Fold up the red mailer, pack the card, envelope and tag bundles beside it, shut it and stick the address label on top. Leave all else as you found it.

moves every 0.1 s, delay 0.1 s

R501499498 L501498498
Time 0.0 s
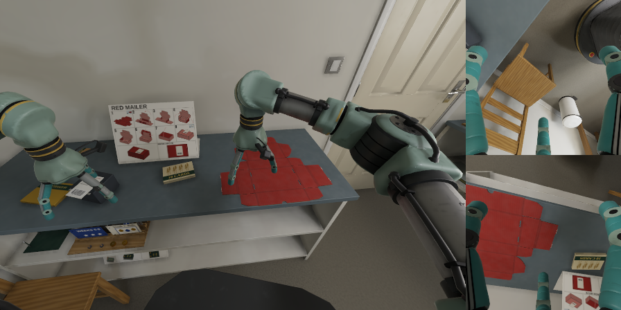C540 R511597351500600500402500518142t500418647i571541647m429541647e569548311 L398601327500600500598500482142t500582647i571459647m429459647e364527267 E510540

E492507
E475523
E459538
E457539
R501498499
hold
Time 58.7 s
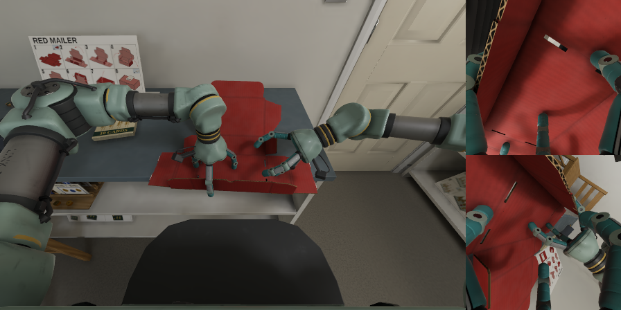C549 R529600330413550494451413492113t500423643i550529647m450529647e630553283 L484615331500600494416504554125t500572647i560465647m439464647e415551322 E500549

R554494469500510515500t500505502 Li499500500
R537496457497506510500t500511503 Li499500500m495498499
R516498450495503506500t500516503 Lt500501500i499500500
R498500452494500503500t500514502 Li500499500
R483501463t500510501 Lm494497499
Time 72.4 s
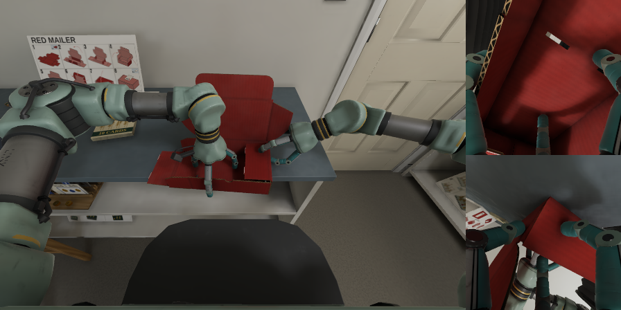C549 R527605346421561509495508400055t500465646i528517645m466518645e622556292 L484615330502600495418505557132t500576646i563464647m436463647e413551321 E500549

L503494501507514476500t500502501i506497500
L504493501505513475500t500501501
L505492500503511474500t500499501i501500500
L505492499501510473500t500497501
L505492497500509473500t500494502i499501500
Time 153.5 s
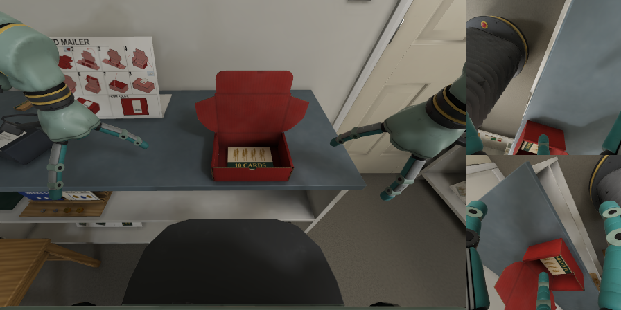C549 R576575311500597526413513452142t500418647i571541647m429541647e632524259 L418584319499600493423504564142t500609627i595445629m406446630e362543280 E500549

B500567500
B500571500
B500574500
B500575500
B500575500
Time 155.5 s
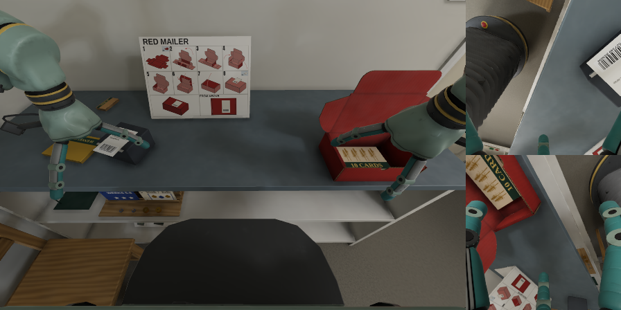C549 R576575311500597526413513452142t500418647i571541647m429541647e635524259 L418584319499600493423504564142t500609627i595445629m406446630e366543281 E500549

L463500519
L448500528500502500500
L441501531
L439501531501502500500
L439502531501502500500
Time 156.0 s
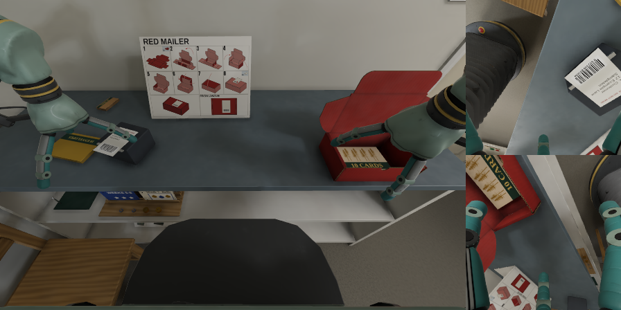C549 R576575311500597526413513452142t500418647i571541647m429541647e636524259 L404584327499600492424504565142t500609627i595445629m406446630e364542276 E500549

L439503530501503501500
L439504529501503501500
L438506528501503501500
L438508527501503501500
L438510525500503501500
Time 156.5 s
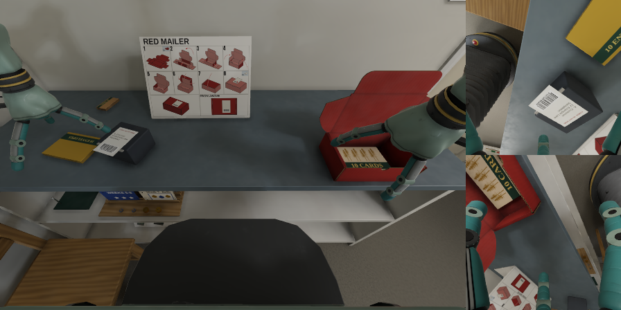C549 R576575311500597526413513452142t500418647i571541647m429541647e636524259 L380586339499600493427504568142t500609627i595445629m406446630e364541277 E500549

L439512524500503501500
L442516521500503501500
L448521519
L462530513501502501500
L477537508
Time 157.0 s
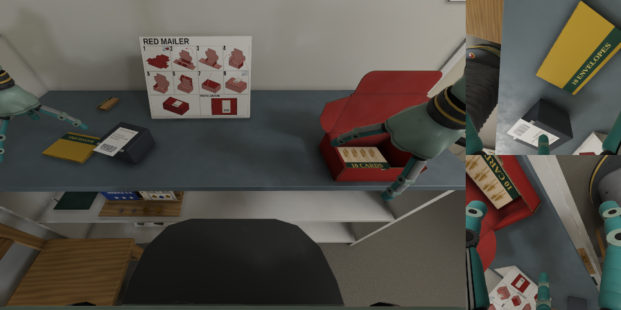C549 R576575311500597526413513452142t500418647i571541647m429541647e636524259 L359592348499600492429505570142t500609627i595445629m406446630e368541283 E500549

L490531503
L497519501
hold
hold
hold
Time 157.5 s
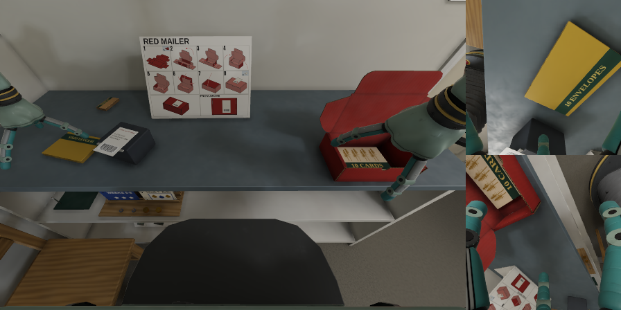C549 R577575311500597526413513452142t500418647i571541647m429541647e636524259 L353602350498600493430504571142t500609627i595445629m406446630e369546285 E500549

hold
hold
hold
L500510498500499500500
L499521497500498500500
L499529496
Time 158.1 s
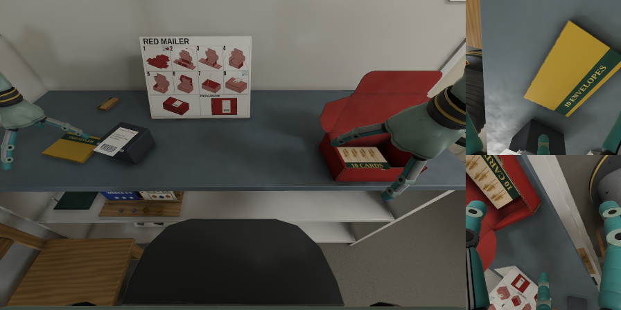C549 R576575311500597526413513452142t500418647i571541647m429541647e636524259 L353603350498600493430504571142t500609627i595445629m406446630e369547285 E500549

L499528497500498500500
L500524498
L500519498
L500517499
L500516498
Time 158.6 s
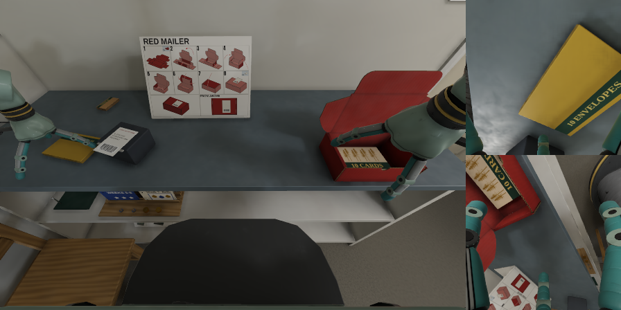C549 R577575311500597526413513452142t500418647i571541647m429541647e636524259 L353614350499600493428504570142t500609627i595445629m406446630e368552285 E500549

L500511499
hold
hold
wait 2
Lt500492507i492505505m508505506
Lt500488510i489507508m511506508
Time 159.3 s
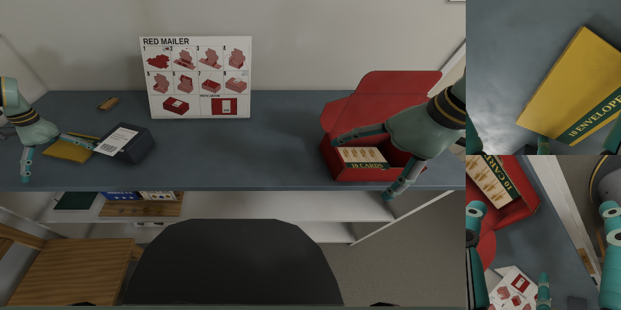C549 R576575311500597526413513452142t500418647i571541647m429541647e636524259 L353618350499600493428504569142t500609627i595445629m406446630e368554285 E500549

Lt500489509i489506508m511506508
Lt500498502i490506509m497498498
Lt500500499i489506508
Li489506508
Lt500492505i494503502m506504504
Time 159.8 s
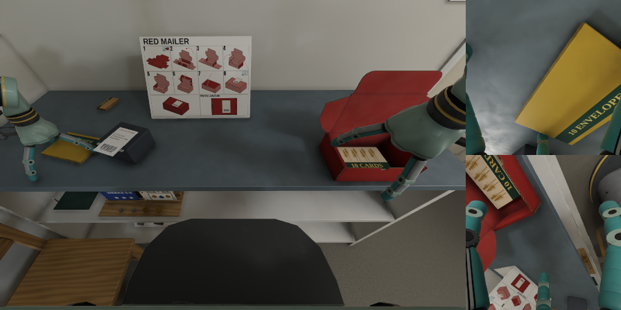C549 R576575311500597526413513452142t500418647i571541647m429541647e636524259 L352618350498600493428504569142t500602633i578455642m409447633e368554285 E500549

Lt500486508i489506503m514508509
Lt500483509i484509504m519511511
Lm517512510
Lt500481509i488507504m519517511
Li490506504m517519511
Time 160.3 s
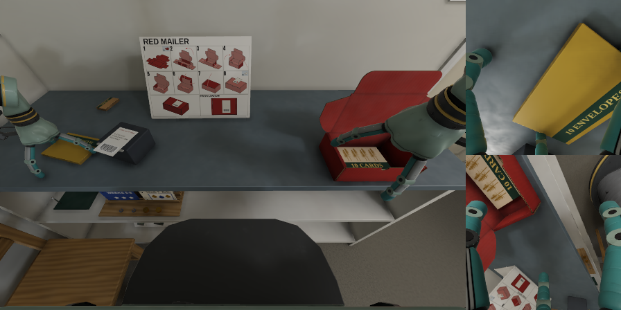C549 R576575311500597526413513452142t500418647i571541647m429541647e636524259 L352617350498600493428504569142t500597636i565462647m416445635e368554285 E500549

Lt500482509i491505503m515520510
L501501500501500500500
Li492504502m514522510
hold
Li493503502m514523510
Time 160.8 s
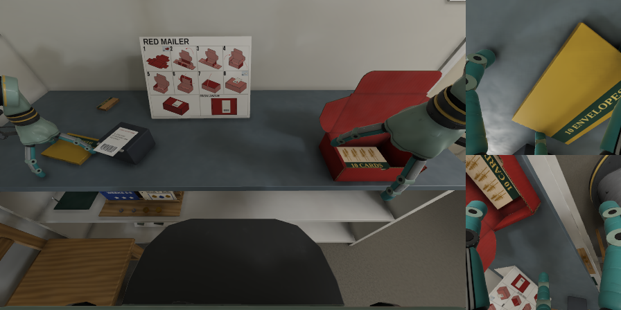C549 R576575311500597526413513452142t500418647i571541647m429541647e636524259 L352617350498600492428504569142t500597637i564463648m416446635e368554285 E500549

L501498500
L501492500i493502502m514523510
L501478499
L500458496i496501501m516524511
L502442493i495505502m518522512
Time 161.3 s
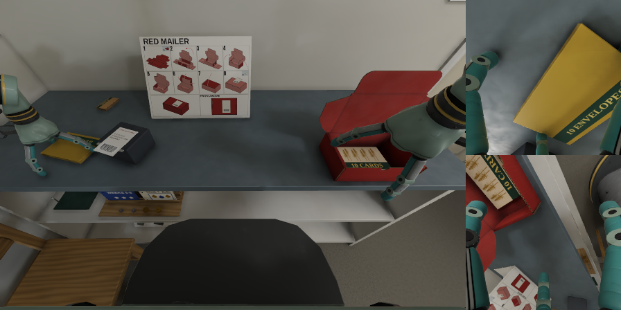C549 R577575311500597526413513452142t500418647i571541647m429541647e636524259 L353614349498600493428504569142t500597637i558465649m414448634e368552284 E500549

L504434491
L511438488500499500500
L519447485500498500500
L531459480500497500500
L543472475500495499500t500483508i499500500m518523512
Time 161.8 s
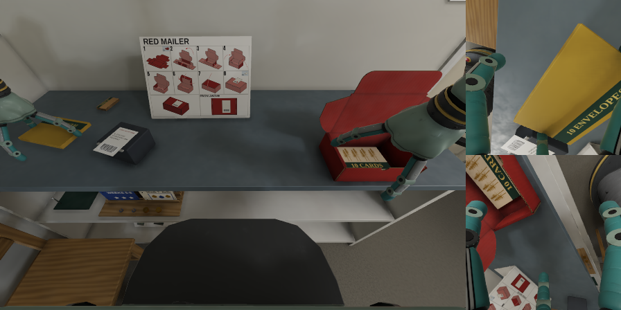C549 R576575311500597526413513452142t500418647i571541647m429541647e636524259 L356592346498600493427503569142t500598637i554469651m414448634e366541279 E500549

L553482470500495499500
L560488468500494499500
L564492468500494500500
L566494469499494500500
L567497472499494500500m519524512
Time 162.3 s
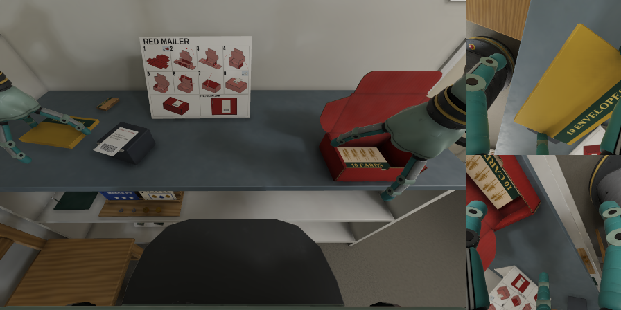C549 R577575311500597526413513452142t500418647i571541647m429541647e636524259 L377586335498600494423503563142t500598637i553469651m413448634e361542271 E500549

L568497475499494499500
L570499478500494499500
L571500481500494499500
L572501483500495499500
L572501484499495499500t501484508m520524513
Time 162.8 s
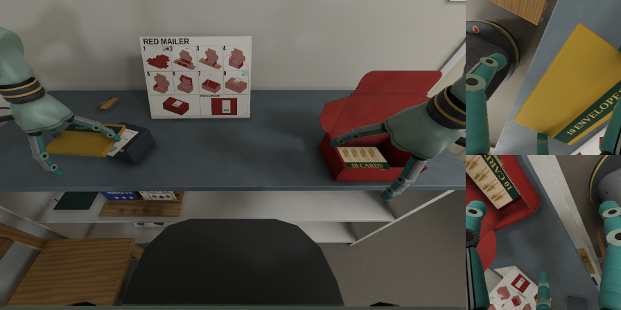C549 R576575311500597526413513452142t500418647i571541647m429541647e636524259 L400585327498600494418502558142t500598637i553469651m413448634e362543274 E500549

L571501485499495499500
L571500485500495499500
L559500487500495499500
L539500491
hold
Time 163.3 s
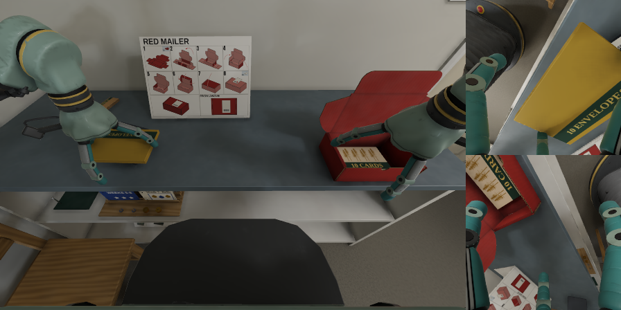C549 R576575311500597526413513452142t500418647i571541647m429541647e636524259 L429586320499600493414503551142t500599637i553469651m414448635e372545290 E500549

Lt501483508m518523511
hold
hold
Lt501483508
L500498499t501483508
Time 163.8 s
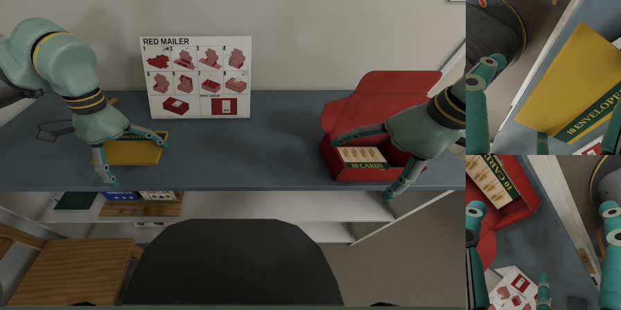C549 R576575311500597526413513452142t500418647i571541647m429541647e636524259 L432586320500600493414504550142t500599637i553469651m414448635e373546291 E500549

Lt501483508
Lt501483508 B500495500
Lt501483508 B500487500
Lt502483508 B500476500
Lt502483508 B500466500
Lt502483508m517523511 B499456499
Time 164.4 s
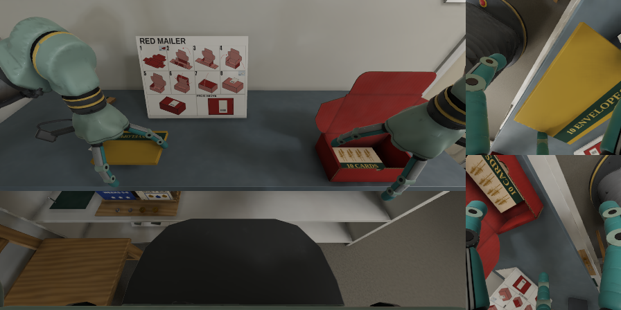C549 R577575311501597526413514452142t500418647i571541647m429541647e636524259 L433587320501600493414504550142t500599636i553469651m415449635e373546291 E500549

Lt502483508 B499448499
Lt502483508 B499441499
Lt502483508 B500435500
Lt502483508 B499431500
Lt502483508 B499428500
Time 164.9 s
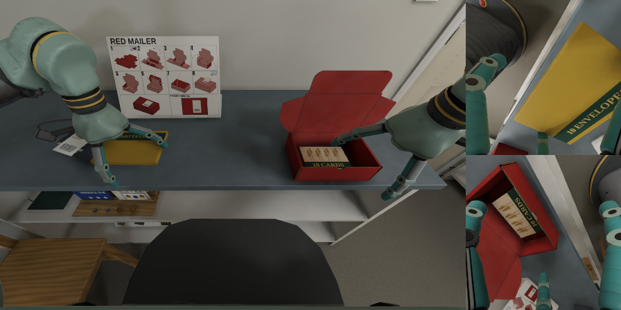C549 R577575311501597526413513452142t500418647i571541647m429541647e636524259 L432586320500600493414504550142t500599636i553469651m414449635e373546291 E500549

Lt502483508 B499426499
Lt502483508 B500426499
Lt502483508 B499428499
Lt502483508 B499432499
Lt502483508 B499436499
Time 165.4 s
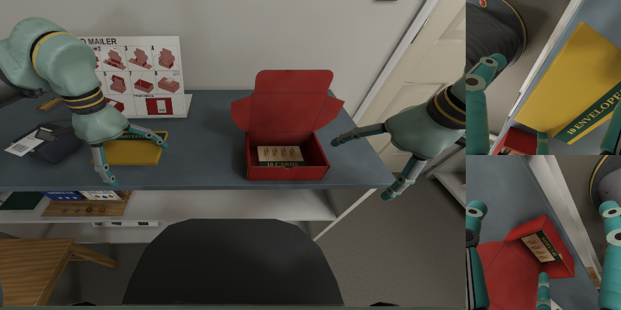C549 R576575311500597526413513452142t500418647i571541647m429541647e635524259 L432586320500600493414503550142t500599636i553469651m414449635e372546291 E500549

Lt503483508 B500442500
Lt503483508 B500449500
Lt503483508m516523511 B500457500
Lt503483508 B500466499
Lt503483508 B500477500
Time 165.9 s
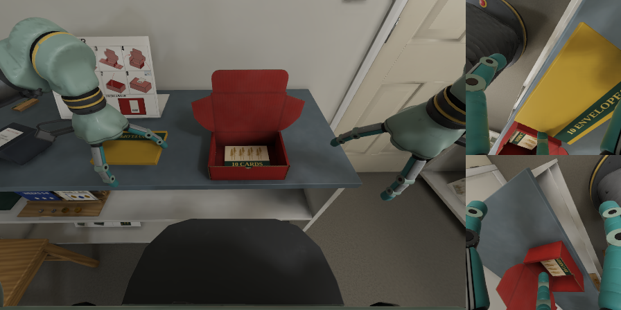C549 R576575311500597526413513452142t500418647i571541647m429541647e634524259 L431586320500600493414503550142t500599636i553469651m414449635e371546290 E500549

Lt503483508m517522511 B499487500
Lt503483508
Lt503483508
Lt503484508
Lt503484508
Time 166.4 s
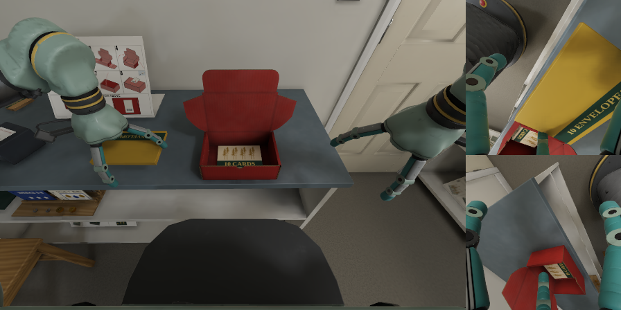C549 R576575311501597526413513452142t500418647i571541647m429541647e636524259 L432586320500600493414504550142t500599636i553469651m414449635e373546291 E500549

Lt503484508
Lt503484508
Lt503484508
Lt503484508
Lt503484508
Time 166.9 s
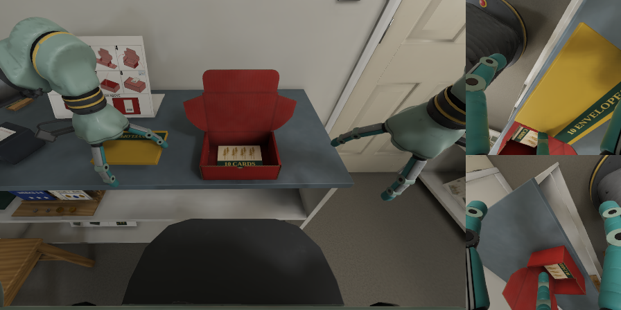C549 R576575311500597526413513452142t500418647i571541647m429541647e636524259 L432586320500600493414504550142t500599636i553469651m414449635e373546291 E500549

Lt504484508
Lt504484508
Lt504484508
L500499499t504484508
L503500499t504484508m516522511
L520505499t504484508
L540511499t504484508
L557512500t504484508
L566510500t504484508
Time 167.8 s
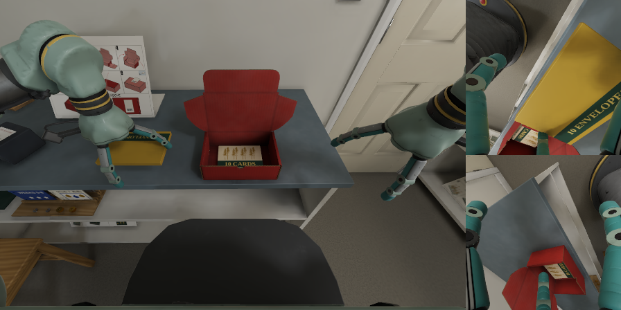C549 R576575311500597526413513452142t500418647i571541647m429541647e636524259 L436588320500600493414504550142t500599636i553469651m414449635e376547294 E500549

L569506499t504484508
L570503498t504484508
L569502499t504484508
L569502499t504483508
L567502502t504483508
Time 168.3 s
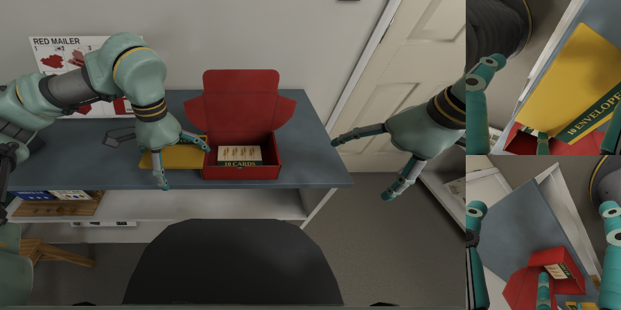C549 R576575311500597526413513452142t500418647i571541647m429541647e635524259 L465591320499600493414503550142t500599636i553469651m413449635e401551315 E500549

L564503504t504483508
L560503509t504484508
L555504513t504484508
L550504518t504484508
L545505523t504483508
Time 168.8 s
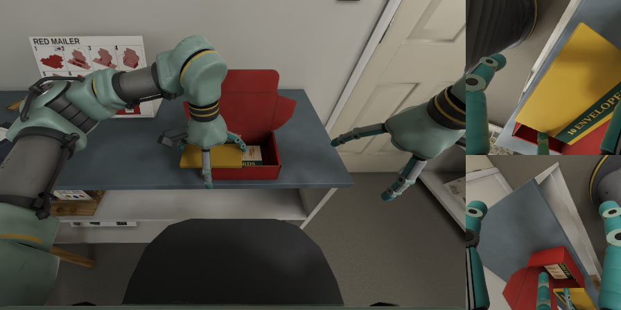C549 R576575311500597526413513452142t500418647i571541647m429541647e635524259 L489593322499600493414503550142t500599636i553469651m413449635e423551323 E500549

L541505527t504483508
L538505527t504483508
L527503520t504483508
Lt504483508
Lt504484508m517522511
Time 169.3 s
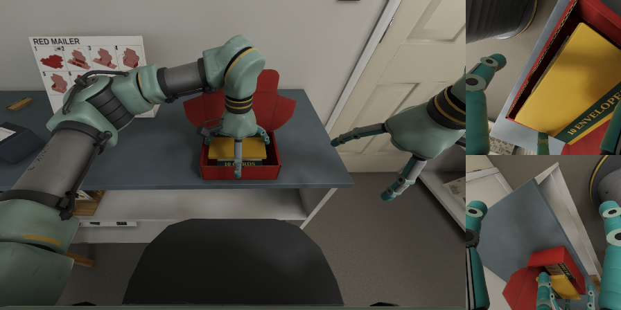C549 R576575311500597526413513452142t500418647i571541647m429541647e635524259 L504595332499600492414503550142t500599636i553469651m413449635e437550325 E500549

L500499500t504484508
Lt504483508
Lt504483508
L500501499t504483508
L499511499t504483508
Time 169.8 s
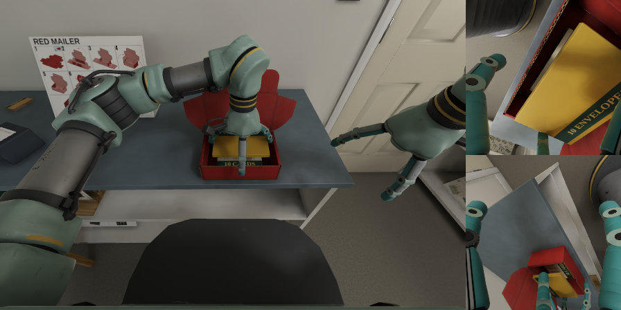C549 R576575311500597526413513452142t500418647i571541647m429541647e635524259 L505595333500600493414503550142t500599636i553469651m413449635e437550325 E500549

L499523499t504483508
L498532499t504483508e501527500
L499535499t504483508e500530499
L499531499t504483508
L499525499t504483508
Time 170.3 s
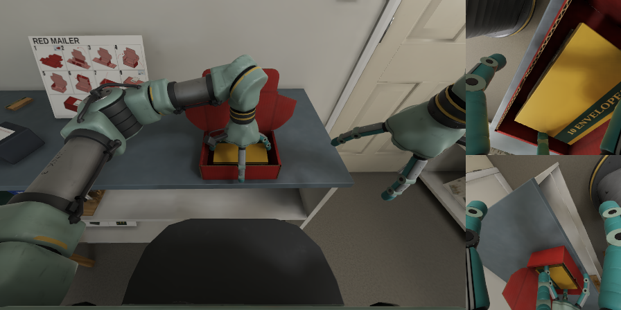C549 R576575311500597526413513452142t500418647i571541647m429541647e635524259 L505606332500600493414504550142t500599636i553469651m413449635e437559325 E500549

L499518499t504483508
L499515499t504483508
Lt504483508
Lt504483508
L499500499t504483508
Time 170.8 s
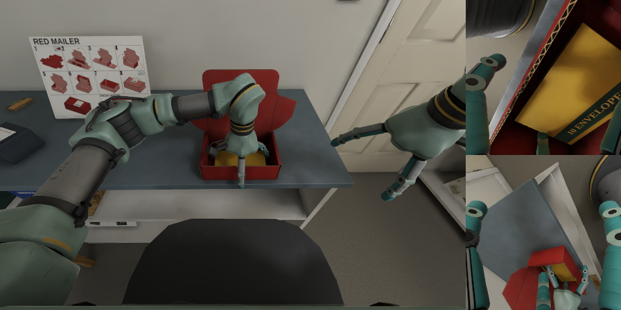C549 R576575311500597526413513452142t500418647i571541647m429541647e635524259 L505612333500600493414504550142t500599636i553469651m413449635e436563325 E500549

Lt504483508
Lt504483508
Lt504483508
Lt504483508
Lt504483508
L499499499t504483508
L498499499t504483508
Lt504483508
Lt504483508
Lt504483508
Lt504483508
Lt504483508
Lt504483508
Lt502492505m509509507
Lt500501500m500500501
Lt500501499i501499500m498499499
Lt500502498i503498501m497499499
Lt500503497i504498501m497499498
Lt500505495i514492496m494498496
Lt500509491i533481483m495498496
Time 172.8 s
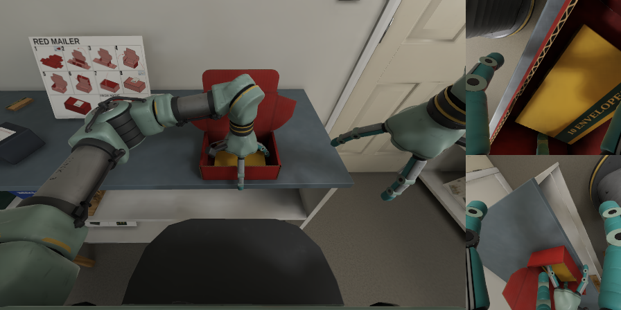C549 R576575311500597526413513452142t500418647i571541647m429541647e635524259 L505612333500600493414503550142t500602634i556467652m410447633e436563325 E500549

Lt500507494i535480480
Lt500503497i526485482
Lm499500499
Li505497495
hold
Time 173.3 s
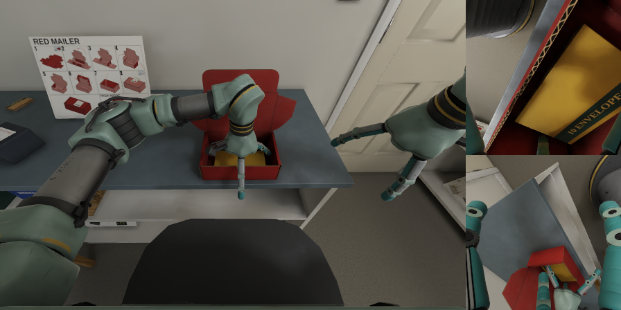C549 R576575311500597526413513452142t500418647i571541647m429541647e635524259 L505612333500600493414503550142t500609627i594446631m405445629e436563325 E500549

hold
Li500500499
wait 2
L499496499i501500499
L499490499
L499479499
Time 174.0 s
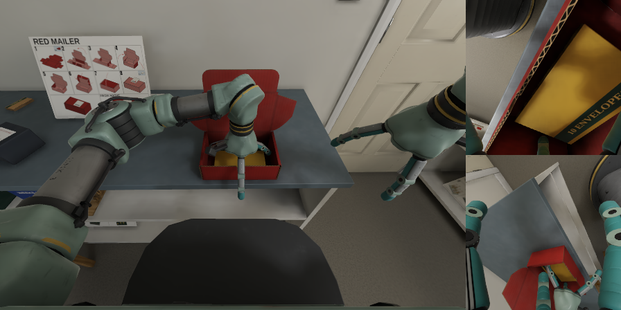C549 R576575311500597526413513452142t500418647i571541647m429541647e635524259 L505612333500600493414503550142t500609627i594446630m405445629e436563325 E500549

L499466499
L497454496
L492446492
L482446482
L470454471
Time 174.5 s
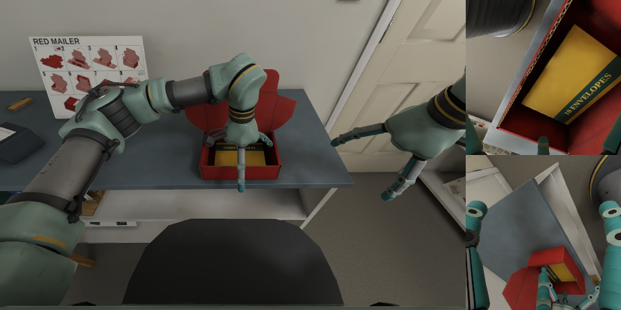C549 R576575311500597526413513452142t500418647i571541647m429541647e635524259 L504600332500600493414503550142t500609627i594446630m405445629e436554325 E500549

L467467468
L475481476
hold
hold
hold
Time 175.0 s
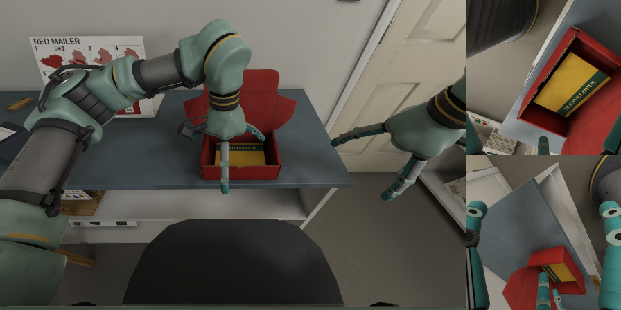C549 R576575311500597526413513452142t500418647i571541647m429541647e635524259 L495587323500600493414503550142t500609627i594446630m405445629e427547324 E500549

hold
hold
L476497497502492500500t500492507i492505506m508505506
L454496495503484499500t500488510i488506509m512507509
L433494494505478499500t500489509i489506508m511507508e435509481
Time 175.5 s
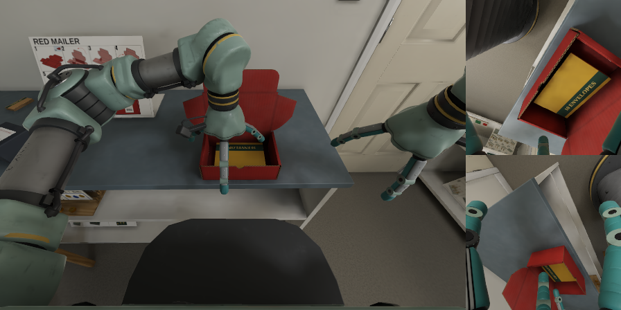C549 R576575311500597526413513452142t500418647i571541647m429541647e635524259 L492587323500600494412503548142t500605631i591448633m409447632e422547323 E500549

L426494493505476499500t500487509i491505506m510505507
L424494492506475499500t500488508i490506507m510506508
L425494492506475500500t500489508i490506508m510506508
L425494492506475500500t500491505i491505506m510506506
L425494492505475500500t500491503i490506504m512507504
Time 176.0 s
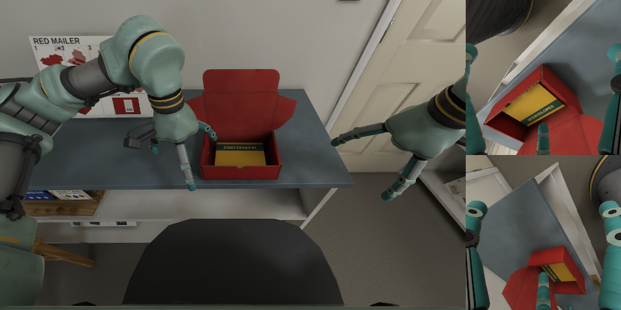C549 R576575311500597526413513452142t500418647i571541647m429541647e636524259 L465585321503600502402502517142t500586645i575456644m424456644e395550311 E500549

L425495492505475499500t500491501i489507502m511506502
L425495490505476499500i490506501m510506501
L425495489505477499500t500496500i490506500m510506500
L426495487505478500500t500495500i491505500m510506500
L427496485505478500500t500490500i491505500m510505500
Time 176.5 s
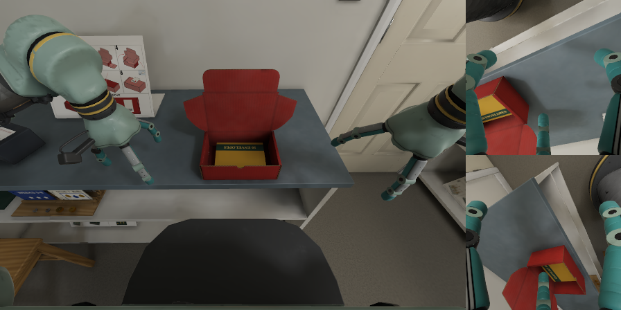C549 R576575311500597526413513452142t500418647i571541647m429541647e636524259 L439584319503600509401504488127t500576647i561465647m440465647e375550294 E500549

L427496484505479500500t500490500i491505500m510506500
L427496483505479500500t500491500i491505500m509505500
L427496482504479500500t500492500i497502500m504502500
L427496482504479500500t500492500i497502500m503502500
L427496482504479500500t500491500i497502500
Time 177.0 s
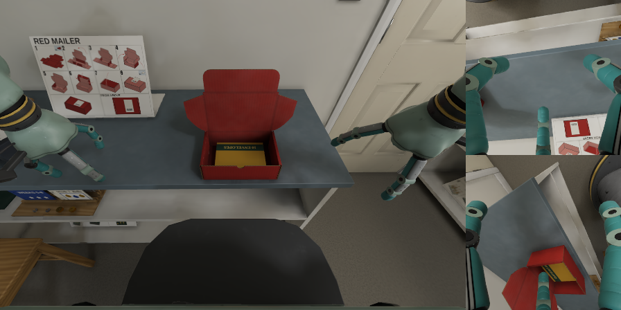C549 R576575311500597526413513452142t500418647i571541647m429541647e636524259 L407582314499599516409506458097t500560647i548472647m453473647e357551260 E500549

L427496482505480500500t500501500m503502500
L427496483505480500500t500496500i489506499m511506499
L428496482505480500500i499500500m501500500
L432496483505481500500t500499500i500500499m499499500
L450497487503485500500t500498500i504497500m495497500
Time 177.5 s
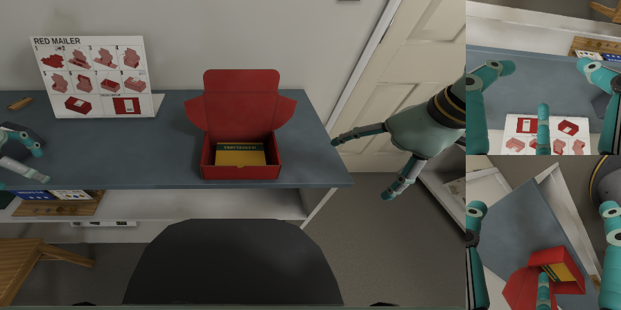C549 R577575312500597526413513452142t500418647i571541647m429541647e636524259 L379581308495598521424511436083t500553647i542476647m459476647e353549234 E500549

L471498492
hold
Li501500500
hold
hold
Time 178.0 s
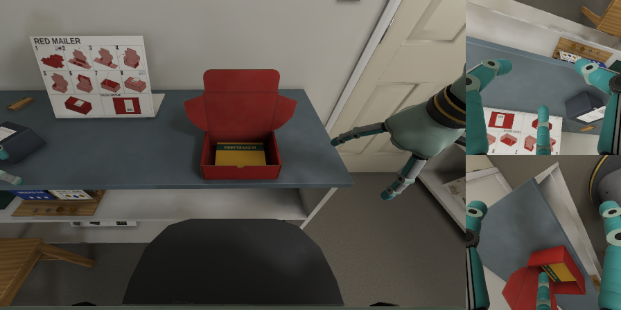C549 R577575312500597526413513452142t500418647i571541647m429541647e636524260 L369581306493597523431512428087t500552647i545474647m455474646e353548229 E500549

hold
hold
L501498499
L502498499
hold
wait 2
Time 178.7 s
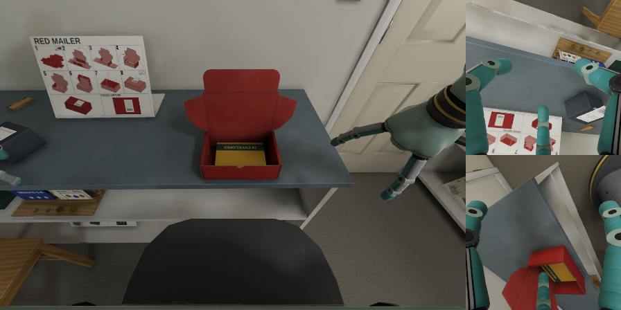C549 R576575312500597526413513452142t500418647i571541647m429541647e636524259 L369581306493597523431512428088t500552647i545474647m455474646e353548229 E500549

hold
B500502499
B498507495
B497515489
B495524483
B494533478
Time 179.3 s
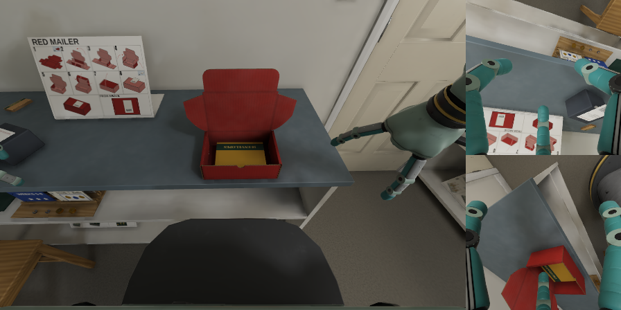C549 R576575312500597526413513452142t500418647i571541647m429541647e633524258 L369580305493597523431511428088t500552647i545474647m455474646e351548230 E500549

B492541472
B491548467
B489554463
B489560459
B488565455
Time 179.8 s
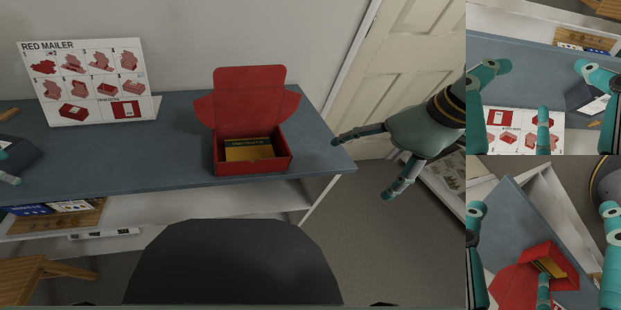C549 R576575312500597526413513452142t500418647i571541647m429541647e633524257 L369581305493597523431512428088t500552647i545474647m455474646e350548231 E500549

B488570452
B487573450
B487575449
B487575448
B487575448
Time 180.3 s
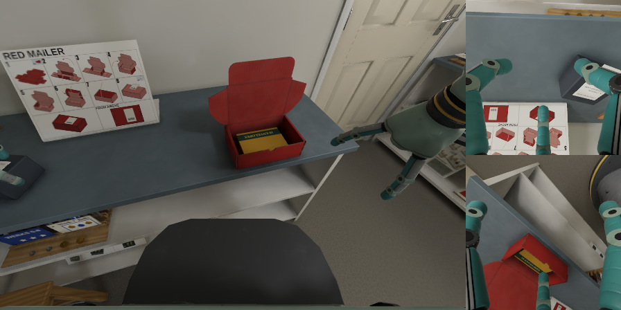C549 R577575312500597526413513452142t500418647i571541647m429541647e633524257 L369581306493597523431512428088t500552647i545474647m455474646e350548232 E500549

L501499500 B488574449
B488572451
B488569453
B488565455
B489560459
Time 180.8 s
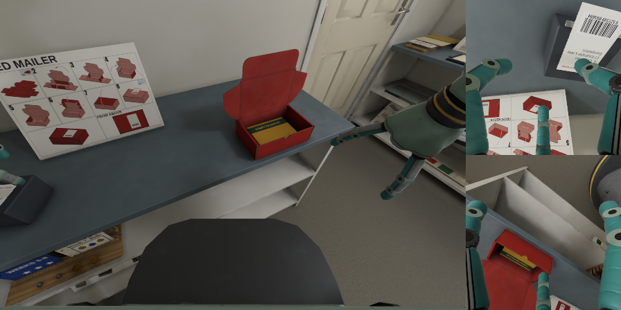C549 R577575312501597526413513452142t500418647i571541647m429541647e634524257 L369581306493597523431512428088t500552647i545474647m455474646e351548231 E500549

B490554463
B491547468
B492540472
B494532478
B495524483
